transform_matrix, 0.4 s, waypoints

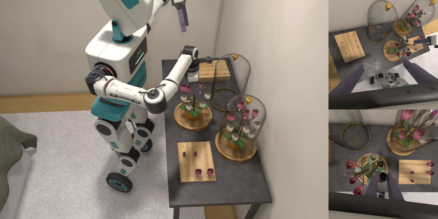R 456 19 277, 20 6 -98, 28 -96 0, 24. L 281 325 445, 33 -27 -90, 18 -92 34, 128. Base. Camera 677 -1008 1336, -24 61 -75, 93 36 -1
right matrix: 0.940 0.275 0.202 0.456 0.270 -0.961 0.056 0.019 0.209 0.002 -0.978 0.277; gripper: 0.024
left matrix: 0.927 0.180 0.330 0.281 0.275 -0.923 -0.269 0.325 0.256 0.340 -0.905 0.445; gripper: 0.128
base: 0.000 0.000 0.000

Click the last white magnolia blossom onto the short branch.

right matrix: 0.939 0.277 0.202 0.455 0.271 -0.961 0.059 0.021 0.210 -0.001 -0.978 0.257; gripper: 0.020
